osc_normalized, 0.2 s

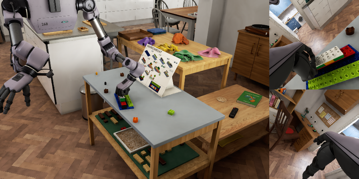R 663 -347 340, 6 -28 -96, 52 -81 27, 96, tips 15 -12 123, 26 105 124, 5 106 125, -16 106 122, -40 102 103. L 355 311 53, 1 1 -100, 17 99 1, 0, tips 17 -40 102, 21 -51 103, 5 -44 69, -11 -40 61, -27 -38 56. Base. Camera 1638 -392 869, -75 47 -46, 52 85 1

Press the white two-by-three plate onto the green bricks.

[0.000, 0.000, 0.000, 0.000, 0.000, 0.000, -1.00, 0.000, 0.000, 0.000, 0.000, 0.000, 0.000, 0.000, 0.000, 0.000, 0.000, 0.000, 0.000, 0.000, 0.000, 0.000, -0.002, -0.003, 0.032, 0.000, 0.000, 0.000, 1.00, -0.006, 0.016, 0.008, 0.000, -0.016, 0.009, 0.000, 0.000, -0.018, 0.000, -0.003, -0.018, 0.000, 0.000, -0.008, 0.000, 0.000, 0.000]
